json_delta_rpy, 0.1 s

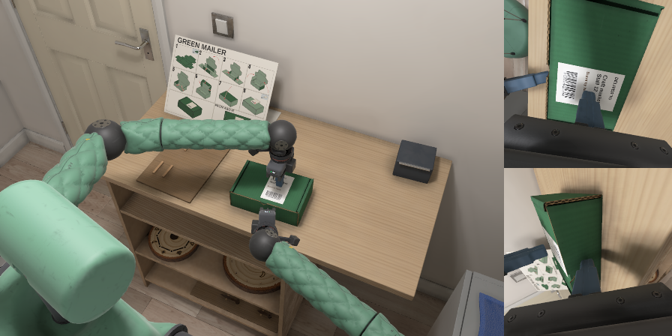R 725 -55 922, 81 31 -50, -47 -18 -87, 0. L 818 -53 979, 0 0 -100, 100 1 0, 0. Base. Camera -116 -422 2172, 60 30 -75, 43 -90 -2

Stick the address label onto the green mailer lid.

{"left": {"position": {"x": 16.8, "y": -4.9, "z": -0.9}}}
